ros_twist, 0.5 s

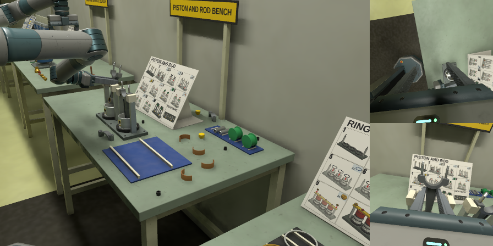R 662 196 194, 97 2 -25, 3 -100 0, 35. L 501 380 328, 0 0 -100, 100 3 0, 100. Base. Camera 134 -1268 604, 50 78 -38, 84 -54 1

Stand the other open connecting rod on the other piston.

right_twist: {linear: {x: 0.001, y: -0.001, z: -0.022}, angular: {x: 0.00, y: 0.00, z: 0.00}}
right_gripper: {position: 0.025}
left_twist: {linear: {x: 0.000, y: 0.000, z: 0.000}, angular: {x: 0.00, y: 0.00, z: 0.00}}
left_gripper: {position: 0.100}
cmd_vel: {linear: {x: 0.000, y: 0.000}, angular: {z: 0.000}}
